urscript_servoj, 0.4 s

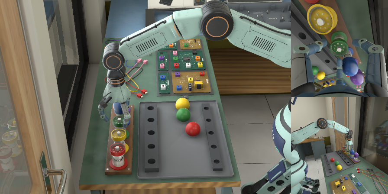R joints 1 49 59 0 63 57, 631 -9 97, 0 0 -100, 53 -85 0, 73, tips 0 -44 146, 39 22 146, -38 22 146. Torso joints 256. Base. Camera 504 1289 1061, 2 -83 -56, -100 0 -3
servoj([0.0121, 0.8467, 1.0364, -0.0013, 1.1033, 1.0002])
rq_move(125)
set_thumb([0.000, -0.044, 0.146])
set_index([0.039, 0.022, 0.146])
set_middle([-0.038, 0.022, 0.146])
set_torso([0.256])
set_base([0.000, 0.000, 0.0000])

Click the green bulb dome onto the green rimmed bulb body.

servoj([0.0260, 0.7544, 1.1400, 0.0013, 1.0910, 1.0265])
rq_move(124)
set_thumb([0.000, -0.045, 0.146])
set_index([0.038, 0.022, 0.146])
set_middle([-0.039, 0.023, 0.147])
